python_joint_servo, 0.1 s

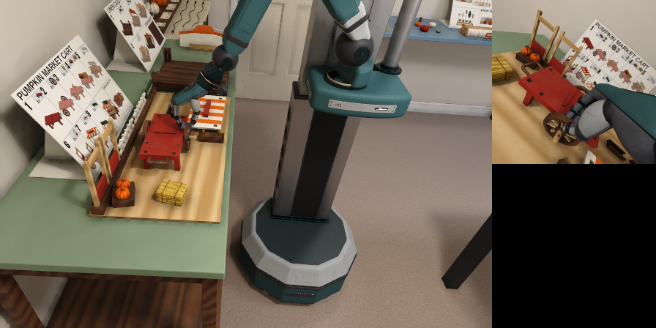R joints 76 30 124 -12 9, 198 -487 904, 10 1 -100, 10 -99 0, 7, tips 15 34 124, 21 57 125, 4 56 125. Torso joints 657. Base. Camera 1096 -311 1501, -77 2 -63, -4 100 8
arm.servo_j([1.335, 0.530, 2.169, -0.207, 0.165])
arm.gripper.move(0.007)
arm.move_thumb(0.015, 0.034, 0.124)
arm.move_index(0.021, 0.057, 0.125)
arm.move_middle(0.004, 0.056, 0.125)
torso.move(0.657)
base.move(0.000, 0.000, 0.000)

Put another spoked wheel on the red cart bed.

arm.servo_j([1.333, 0.530, 2.165, -0.195, 0.163])
arm.gripper.move(0.009)
arm.move_thumb(0.015, 0.032, 0.124)
arm.move_index(0.021, 0.059, 0.125)
arm.move_middle(0.004, 0.058, 0.125)
